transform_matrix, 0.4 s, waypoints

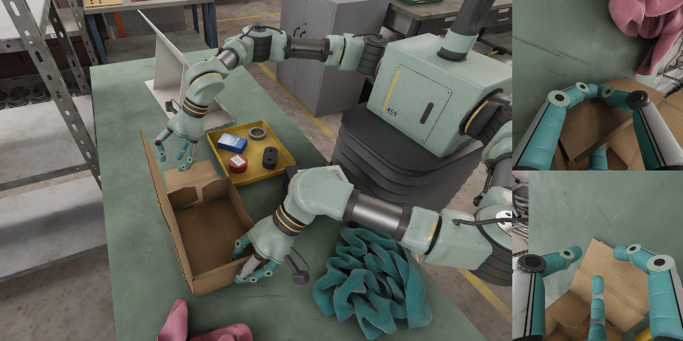R 702 -232 906, 47 1 -88, -86 23 -46, 46, tips 0 -31 147, 27 15 147, -27 16 147. L 690 143 887, 61 -1 -79, 69 51 52, 3, tips 0 5 146, 5 -3 145, -14 -8 145. Base. Camera 810 388 1460, -36 -61 -71, -87 49 3
right matrix: -0.202 -0.859 0.470 0.702 -0.972 0.233 0.008 -0.232 -0.116 -0.456 -0.883 0.906; gripper: 0.046; thumb: 0.000 -0.031 0.147; index: 0.027 0.015 0.147; middle: -0.027 0.016 0.147
left matrix: -0.398 0.686 0.610 0.690 0.860 0.511 -0.013 0.143 -0.320 0.519 -0.793 0.887; gripper: 0.003; thumb: 0.000 0.005 0.146; index: 0.005 -0.003 0.145; middle: -0.014 -0.008 0.145
base: 0.000 0.000 0.000

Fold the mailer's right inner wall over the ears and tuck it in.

right matrix: -0.203 -0.859 0.470 0.703 -0.972 0.234 0.007 -0.232 -0.116 -0.455 -0.883 0.905; index: 0.026 0.016 0.146
left matrix: -0.407 0.685 0.604 0.693 0.858 0.514 -0.005 0.144 -0.314 0.516 -0.797 0.887; gripper: 0.019; thumb: 0.000 -0.016 0.131; index: -0.019 0.011 0.124; middle: 0.012 0.007 0.127
base: 0.000 0.000 -0.001
